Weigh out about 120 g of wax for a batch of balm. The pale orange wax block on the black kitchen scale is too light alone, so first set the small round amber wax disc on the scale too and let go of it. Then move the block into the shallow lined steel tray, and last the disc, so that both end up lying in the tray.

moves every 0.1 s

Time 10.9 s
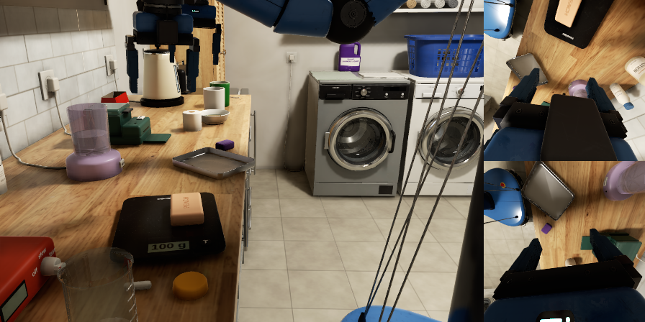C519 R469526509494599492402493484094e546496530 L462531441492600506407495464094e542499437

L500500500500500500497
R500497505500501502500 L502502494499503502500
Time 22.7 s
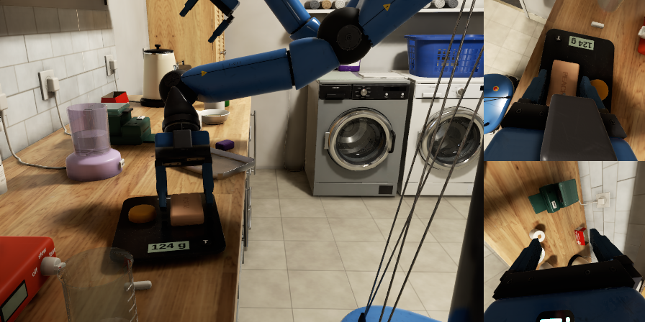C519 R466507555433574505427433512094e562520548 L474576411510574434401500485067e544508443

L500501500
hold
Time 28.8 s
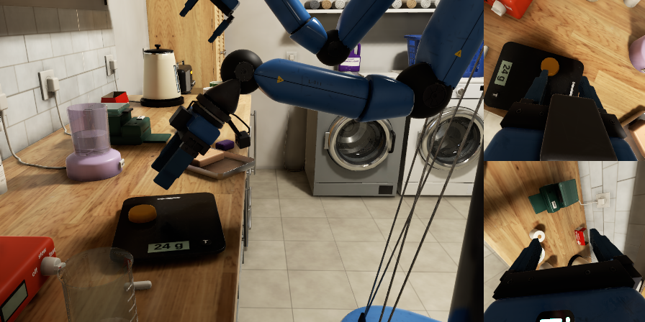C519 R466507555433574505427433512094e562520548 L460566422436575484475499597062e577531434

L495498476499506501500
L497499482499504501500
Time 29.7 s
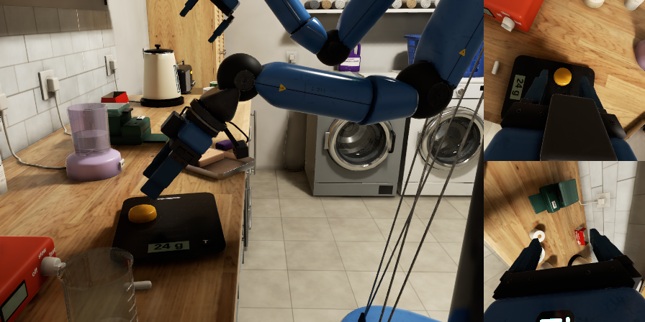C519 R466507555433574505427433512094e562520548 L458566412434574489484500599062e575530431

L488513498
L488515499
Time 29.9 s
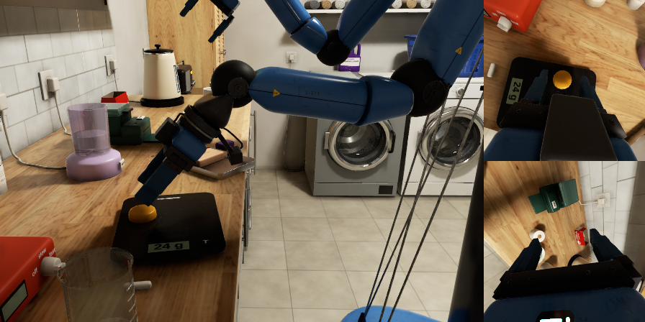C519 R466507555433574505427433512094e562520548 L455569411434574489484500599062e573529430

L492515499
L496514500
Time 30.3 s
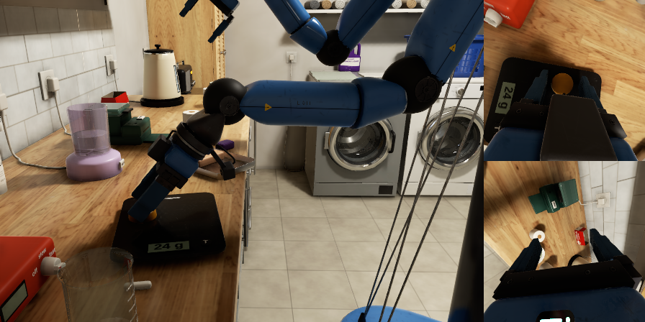C519 R466507555433574505427433512094e562520548 L452575411434574489484500599062e570528430

hold
hold
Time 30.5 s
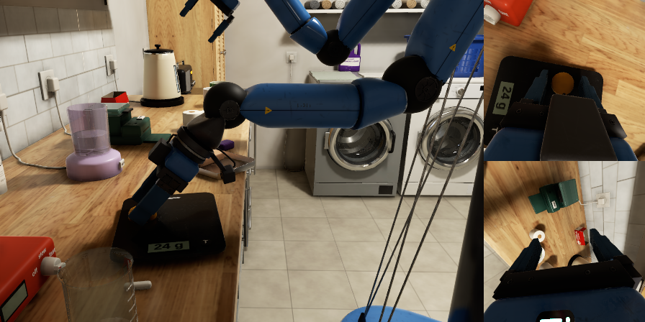C519 R466507555433574505427433512094e562520548 L452577411434574489484500599062e570528430

L500500500
L500500500500501500460
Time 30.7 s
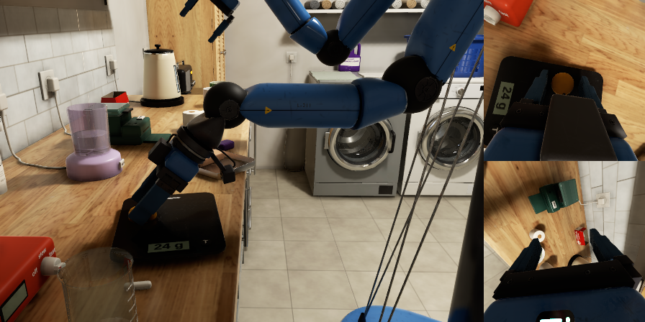C519 R466507555433574505427433512094e562520548 L452577411434574489484500599062e570528430

L500499500500501500460
L500499500500500500460
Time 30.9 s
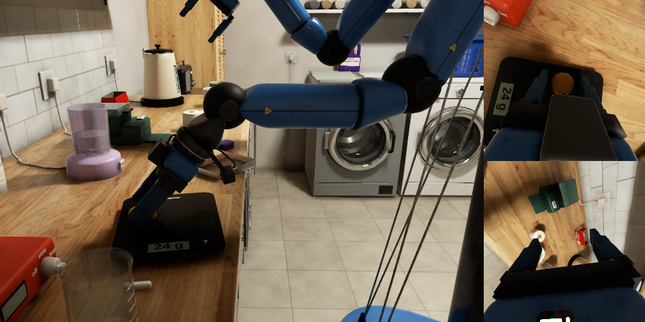C519 R466507555433574505427433512094e562520548 L452577411434574490484500599062e570528430

hold
L500500500500500500460
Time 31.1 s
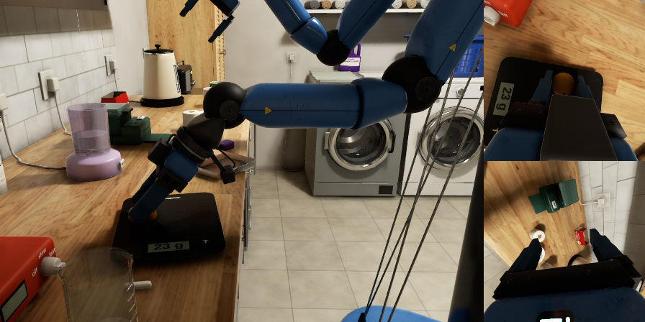C519 R466507555433574505427433512094e562520548 L452577411434574490484500599046e570527430

L500500500500500500490
L501497500500500500490
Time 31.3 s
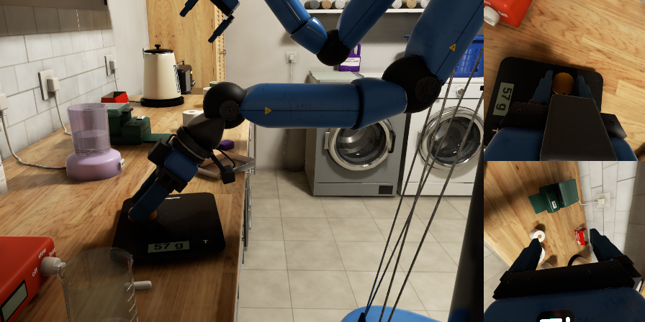C519 R466507555433574505427433512094e562520548 L452577411434574490484500599046e570527430

L501492500500500500490
L501486501
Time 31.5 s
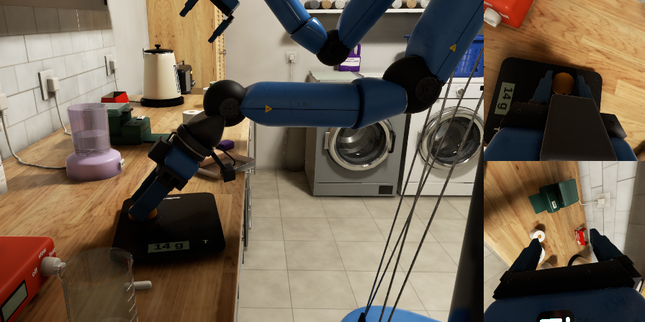C519 R466507555433574505427433512094e562520548 L452575411434574490484500599046e570528430

L502481504
L503480506
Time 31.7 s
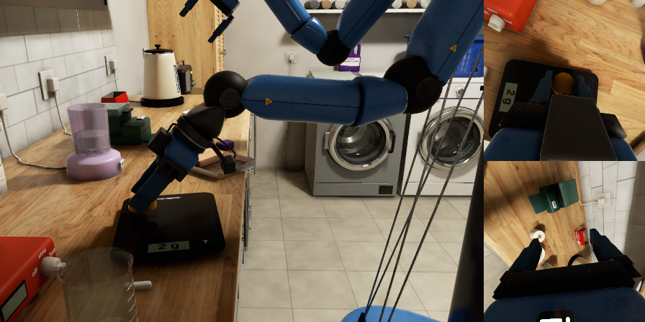C519 R466507555433574505427433512094e562520548 L453572412434574490484500599046e571528430

L504482507
L503488506
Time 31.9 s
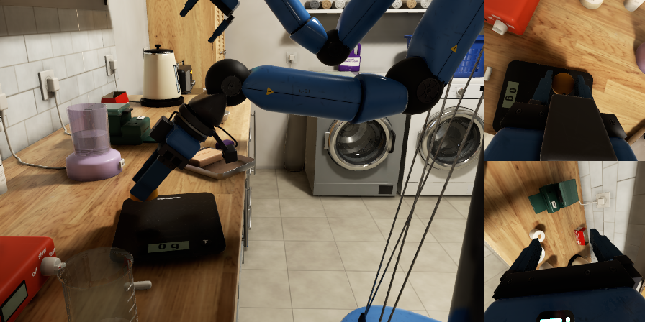C519 R466507555433574505427433512094e562520548 L453568413434574490484500599046e572528431

L501495503
hold
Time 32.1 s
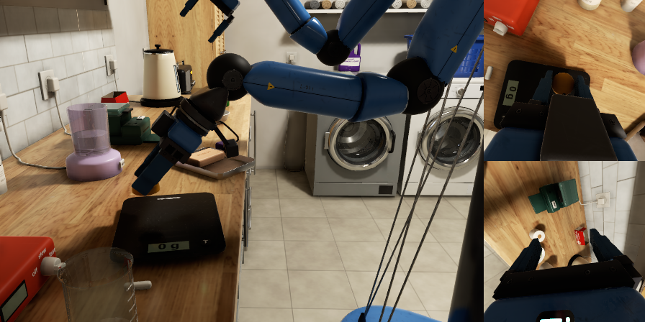C519 R466507555433574505427433512094e562520548 L454566414434574490484500599046e572528431

hold
L505499509500502500500
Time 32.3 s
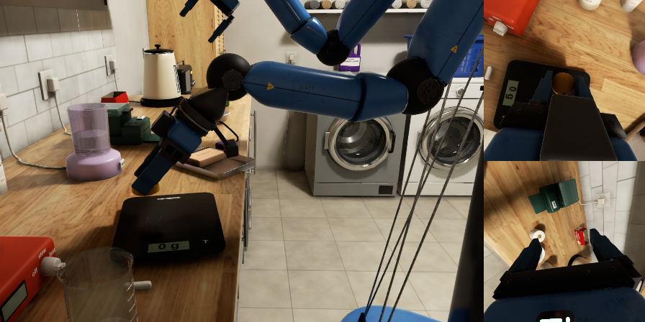C519 R466507555433574505427433512094e562520548 L454566414434574490484500599046e572528431

L511500520500504499500
L516501532500507499500
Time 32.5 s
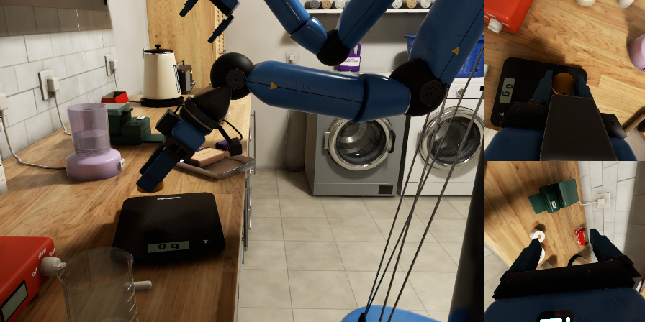C519 R466507555433574505427433512094e562520548 L455566417434574491486500599046e574530432

L520501541500509499500
L523500545500510499500
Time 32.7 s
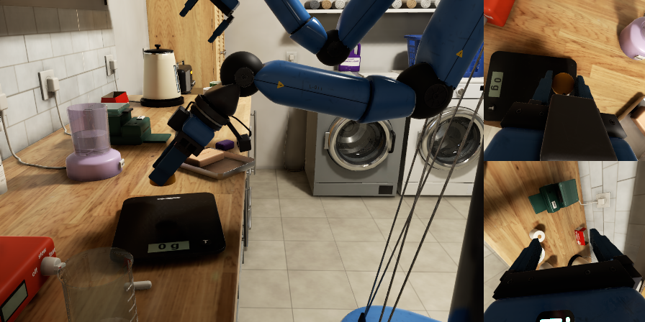C519 R466507555433574505427433512094e562520548 L459566425434575495492500600046e578531435

L523500545500510499500
L523501546500510500500
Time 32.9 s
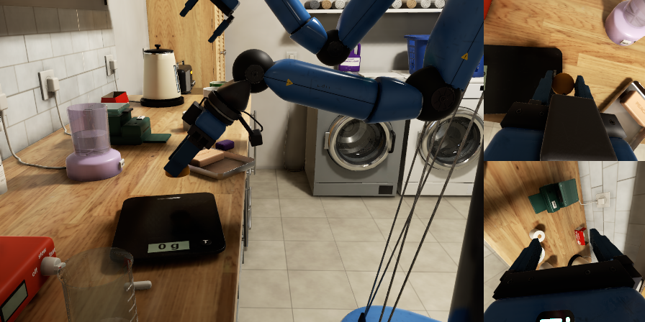C519 R466507555433574505427433512094e562520548 L466566438435576501502500600046e583533437

L523501546501510500500
L523501546501510500500
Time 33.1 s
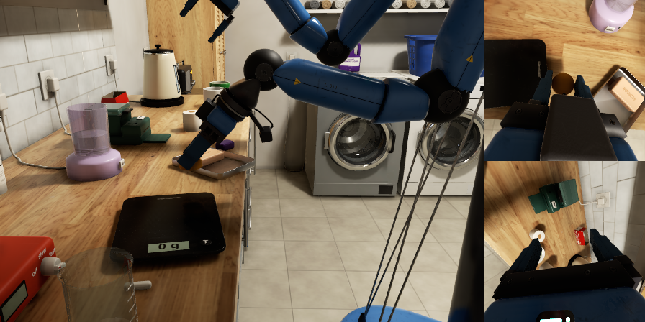C519 R466507555433574505427433512094e562520548 L471567448435576506509500600046e588534438

L523501546500511500500
L522501545500510500500
